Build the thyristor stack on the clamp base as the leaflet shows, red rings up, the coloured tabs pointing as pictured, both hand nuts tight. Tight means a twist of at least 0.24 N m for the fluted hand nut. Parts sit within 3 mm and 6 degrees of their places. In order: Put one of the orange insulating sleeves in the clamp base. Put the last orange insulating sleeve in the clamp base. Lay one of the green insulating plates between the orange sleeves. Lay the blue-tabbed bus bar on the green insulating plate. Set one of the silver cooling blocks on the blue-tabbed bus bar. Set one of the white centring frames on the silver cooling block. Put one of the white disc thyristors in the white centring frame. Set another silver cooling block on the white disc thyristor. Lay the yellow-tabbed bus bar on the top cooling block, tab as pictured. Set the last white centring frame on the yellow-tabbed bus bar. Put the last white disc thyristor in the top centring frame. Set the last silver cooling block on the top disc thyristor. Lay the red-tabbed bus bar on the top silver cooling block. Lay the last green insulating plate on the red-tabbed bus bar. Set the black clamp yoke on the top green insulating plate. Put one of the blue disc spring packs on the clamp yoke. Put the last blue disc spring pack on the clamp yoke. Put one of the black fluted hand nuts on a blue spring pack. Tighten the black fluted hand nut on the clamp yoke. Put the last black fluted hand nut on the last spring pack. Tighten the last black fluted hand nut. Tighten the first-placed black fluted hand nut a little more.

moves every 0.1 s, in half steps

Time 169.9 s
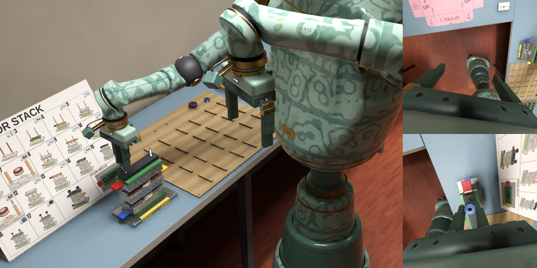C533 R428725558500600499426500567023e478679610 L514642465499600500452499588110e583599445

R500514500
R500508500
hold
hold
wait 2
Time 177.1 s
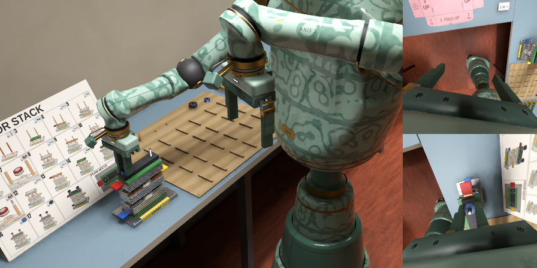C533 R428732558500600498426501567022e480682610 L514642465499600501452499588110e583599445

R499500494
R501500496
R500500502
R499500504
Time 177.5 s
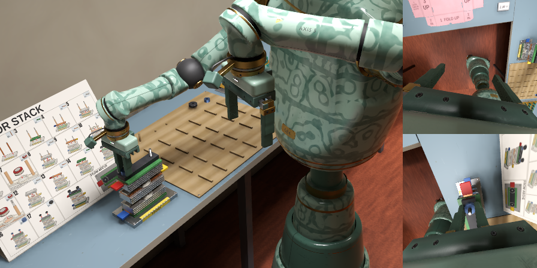C533 R428732558500600499426501567022e480681609 L514642465499600500452499588110e583599445

hold
hold
hold
R502500502500500500517
hold
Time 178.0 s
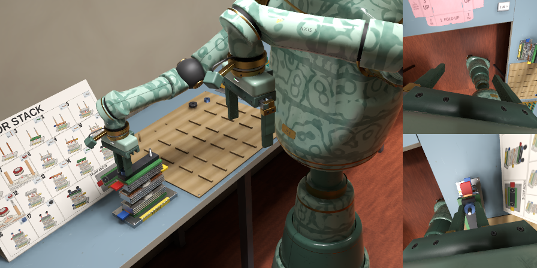C533 R428732558500600499426501567037e480681609 L514642465499600500452499588110e583599445

hold
hold
R510486512
R531466534
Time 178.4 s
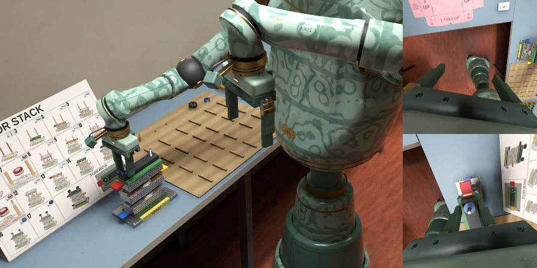C533 R429731559500600499426501567039e480682611 L514642465499600500452499588110e583599445

R554454562
R574458586500500500503
R582472603500500498500
R580486615e531500635
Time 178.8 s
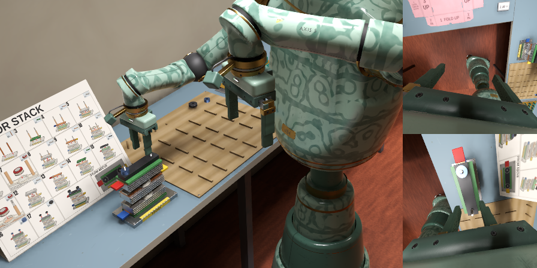C533 R443723575498600499426500567042e484686633 L514642465499600501452499588110e583599445

R568500621e544496631
R556516625e558494624
R545528629e569490615
R538536632e579484607
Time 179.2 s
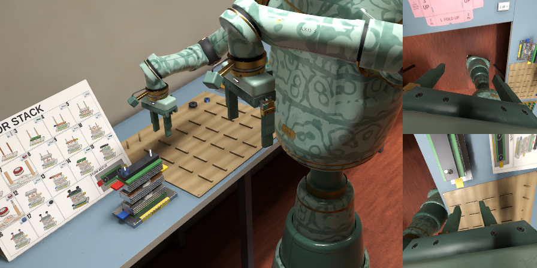C533 R455726600499600499426500567042e496685659 L514642465499600501452499588110e583599445

R534538632e585480596
R532538631e589480582
R531538629502498498500e594484569
R531538629e598490553
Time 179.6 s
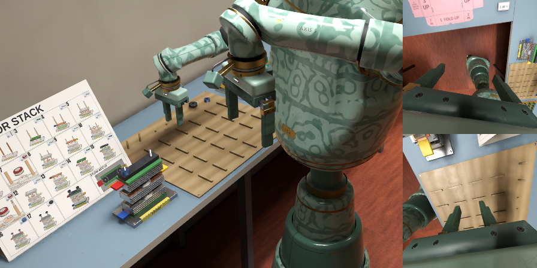C533 R462734628500600499426500567042e516681677 L514642465499600501452499588110e583599445

R531538629e599498535
R532538631e598504523
R533538629e589506511
R532538631e579506503
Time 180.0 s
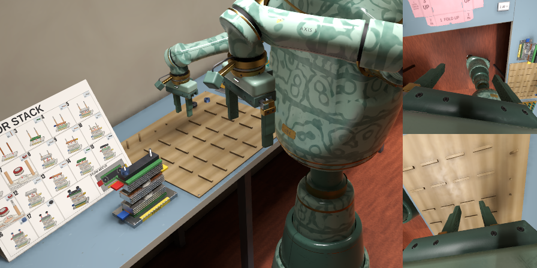C533 R468741652500600499425500567042e536682682 L514642465499600501452499588110e583599445

R532538633
R532540631
R532540631
R531538629
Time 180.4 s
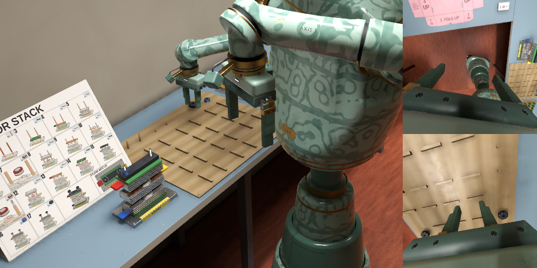C533 R476750683500600499425500567042e547682682 L514642465499600501452499588110e583599445

R533538629e511506494
R534540634
R533540629
R531538627
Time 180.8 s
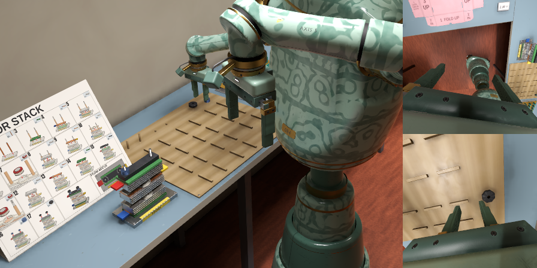C533 R483758710500600499425501567042e546682682 L514642465499600500452499588110e583599445

R526530606
R518522572
R509512540
R506506515
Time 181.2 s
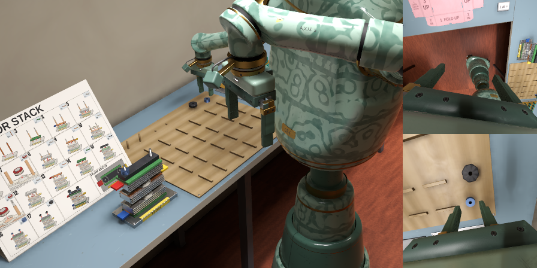C533 R487762727500600499425500567042e538681683 L514642465499600500452499588110e583599445

hold
hold
R500500500
R500510500
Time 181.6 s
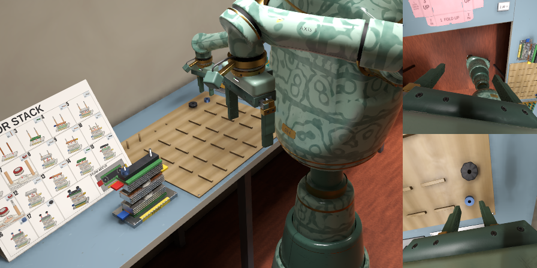C533 R487763727500600500426500567042e538681683 L514642465499600500452499588110e583599445

R498530498
R498540498502500500496
R498536498
R500522498
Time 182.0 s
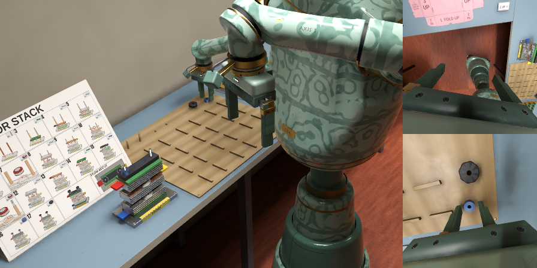C533 R487770727500600500426500567038e533683681 L514642465499600500452499588110e583599445

R500508500
hold
hold
R500500500500500500462
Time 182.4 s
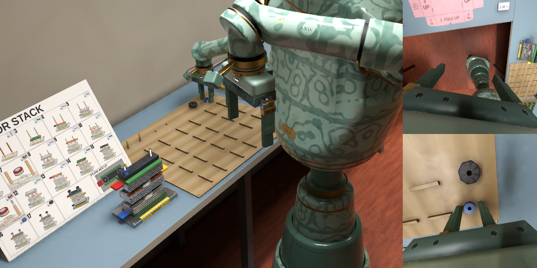C533 R487771727500600500426500567038e532684680 L514642465499600500452499588110e583599445

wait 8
R500502500
hold
hold
hold
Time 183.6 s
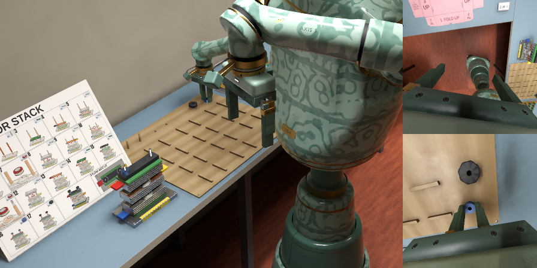C533 R487771727500600501426499567024e532684680 L514642465499600500452499588110e583599445

R491478468498500500500
R483454432
R478444403
R471446383
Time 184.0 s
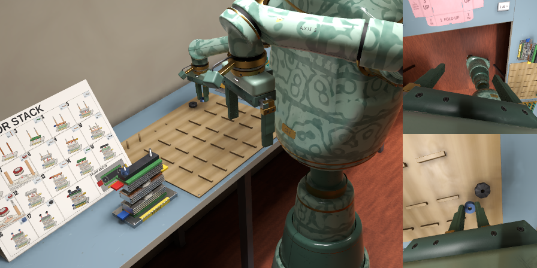C533 R483762712500600501426499567024e543684681 L514642465499600500452499588110e583599445

R469450375
R467452373e517504497
R469452373
R469450373
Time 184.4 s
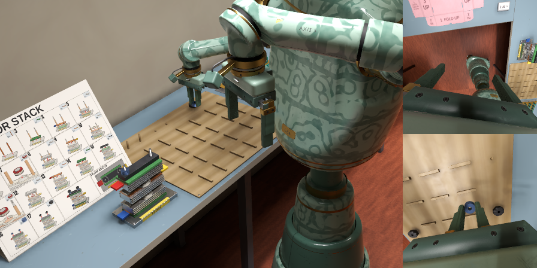C533 R476752686500600501426499567024e547684681 L514642465499600500452499588110e583599445

R469450373
R469452375
R467450375
R466450377e431492500
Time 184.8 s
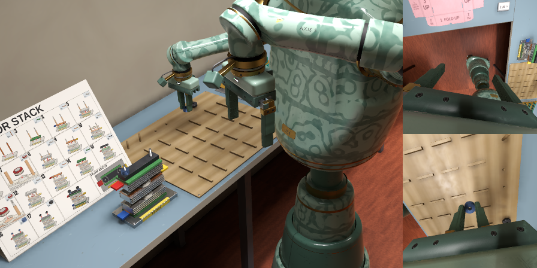C533 R468741660500600501426499567024e539682682 L514642465499600500452499588110e583599445

R469450375
R469450375
R467450375
R466450377e394486468
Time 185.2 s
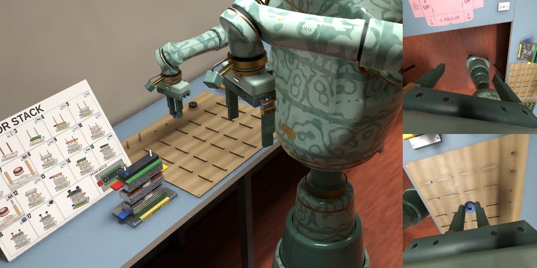C533 R461731633500600501425499567024e519678681 L514642465499600500452499588110e583599445

R466450378e399496450
R466450377e404504435
R467452375e406510419
R465456372e413514404
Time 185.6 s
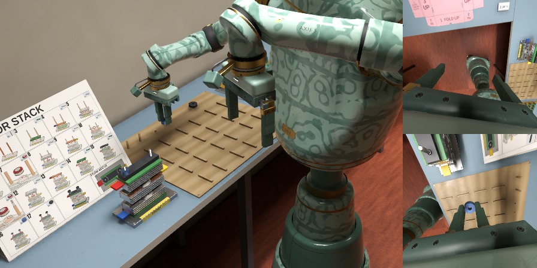C533 R454722607500600500425500566024e498678668 L514642465499600500452499588110e583599445

R463466372e423514391
R465476374e437512386
R469488383
R474494402
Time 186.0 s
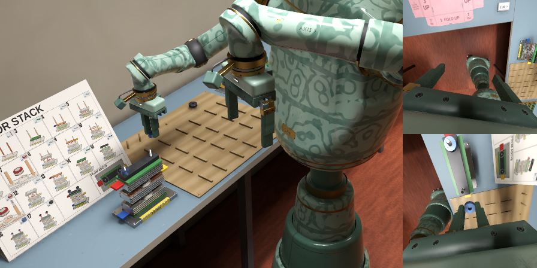C533 R447718582501600500425501566024e484681645 L514642465499600500452499588110e583599445

R486498443
R496498479
hold
hold
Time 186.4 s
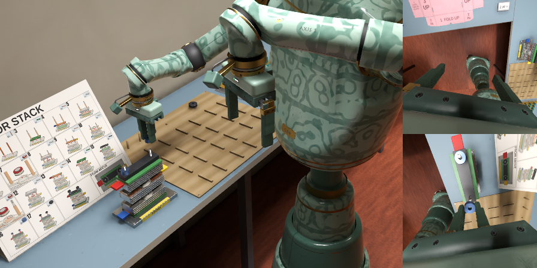C533 R446718577500600500425500566024e481681638 L514642465499600500452499588110e583599445

hold
hold
R500518502500502502500
R500534502
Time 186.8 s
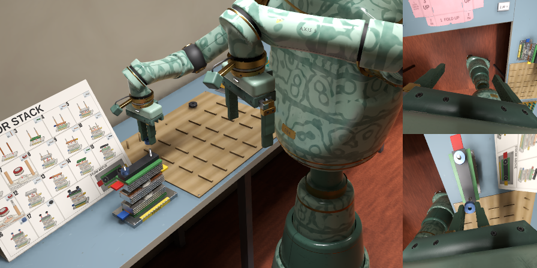C533 R445720577500600499426500567024e482682638 L514642465499600500452499588110e583599445

R500536500
R498526500e515520493
R500520500e513518494
R502514500
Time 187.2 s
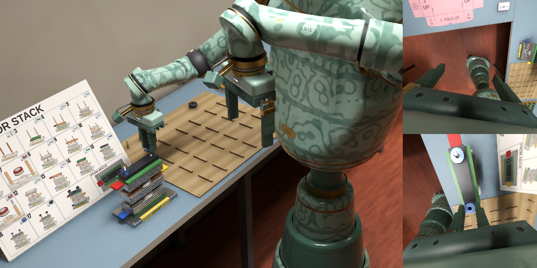C533 R445726577500600499426500567024e485686636 L514642465499600500452499588110e583599445

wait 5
R500498500
hold
R500498500
hold
hold
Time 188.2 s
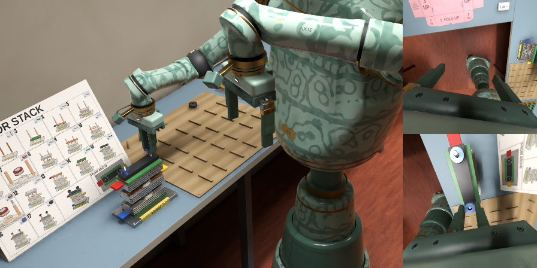C533 R445726577500600499426500567024e486687636 L514642465499600500452499588110e583599445

R500512498
R500526498
R501528496
R501520496
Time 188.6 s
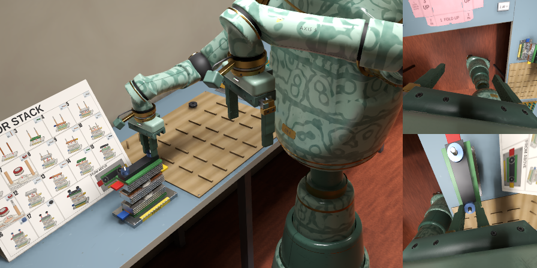C533 R445731577500600500426500567024e487689635 L514642465499600500452499588110e583599445

R501512496
hold
hold
hold
R500502502
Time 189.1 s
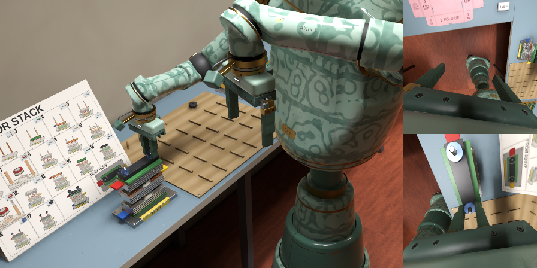C533 R445732577499600500426500567024e487689635 L514642465499600500452499588110e583599445

R501504508
R505504505
R508502499
R500502498
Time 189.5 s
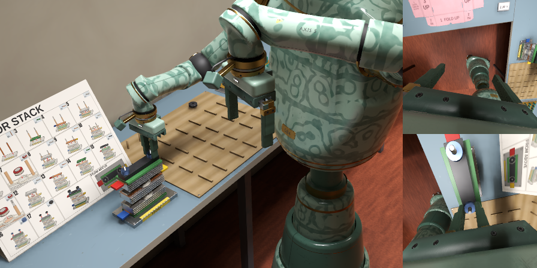C533 R445732577499600499426500567024e488689636 L513642465499600500452499588110e583599445

R492502497
R494502499
R500502500
hold
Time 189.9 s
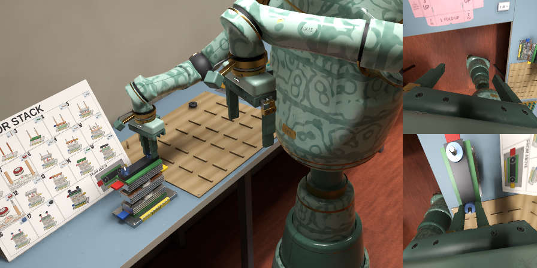C533 R445732577500600499426500567023e487689635 L514642465499600500452499588110e583599445

hold
hold
R501504494
R501504492
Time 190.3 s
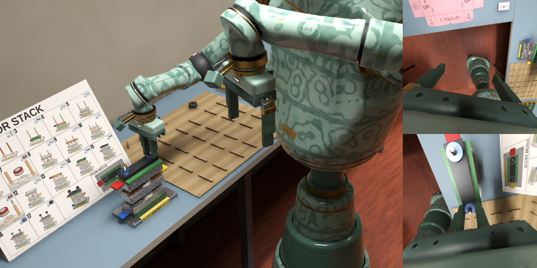C533 R445732577499600500426500567023e487689635 L514642465499600500452499588110e583599445

R500504500
R500504510
R507504507
R510502500e506508499
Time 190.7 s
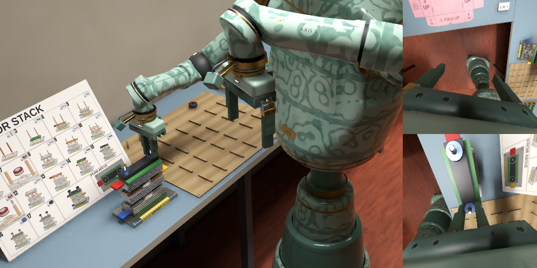C533 R445732577499600499426500567023e488689636 L514642465499600501452499588110e583599445

R498502498e504506489
R490502496
R494502499
R500502500
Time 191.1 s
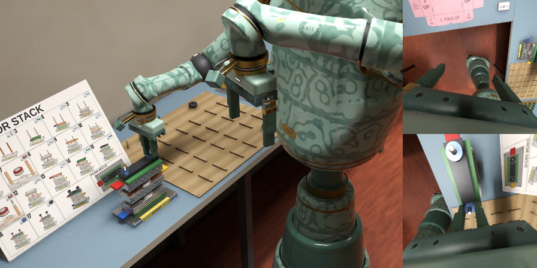C533 R445732577500600500426500567022e488690635 L514642465499600500452499588110e583599445

hold
hold
hold
hold
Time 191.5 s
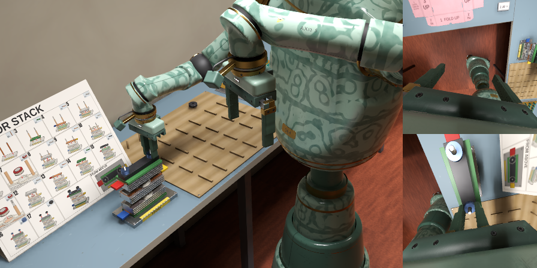C533 R445732577499600499426500567022e488690635 L514642465499600500452499588110e583599445

R499504504
R499504506
R500504498
R500504490
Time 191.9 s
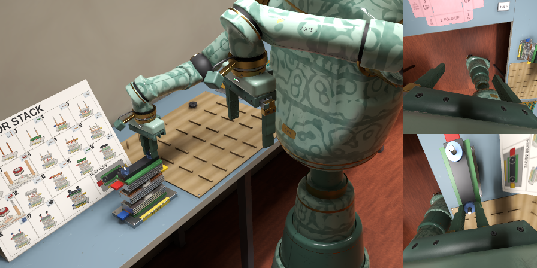C533 R445732577499600500426500567022e488690635 L514642465499600500452499588110e583599445

R495504493
R492504499
R500504500
R508504501
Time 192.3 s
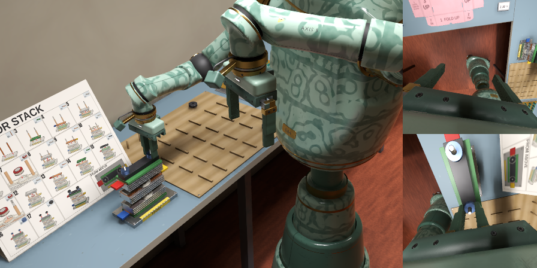C533 R445732577499600500426500567022e488689635 L514642465499600500452499588110e583599445

R506504499
R500504498
hold
hold
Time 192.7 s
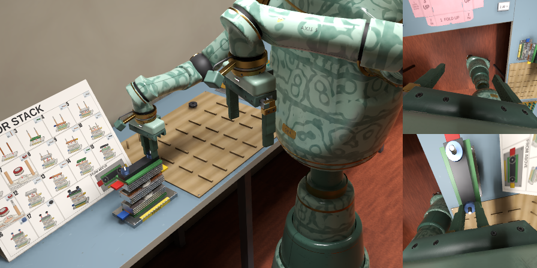C533 R445732577499600500426500567022e488689635 L514642465499600500452499588110e583599445

hold
hold
R500494500
R500488500
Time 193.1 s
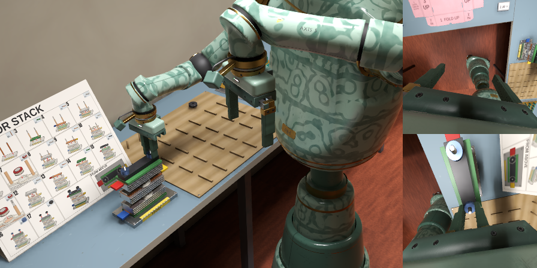C533 R445731577499600499426500567022e488689635 L514642465499600500452499588110e583599445

R498494500
R496506499
hold
hold
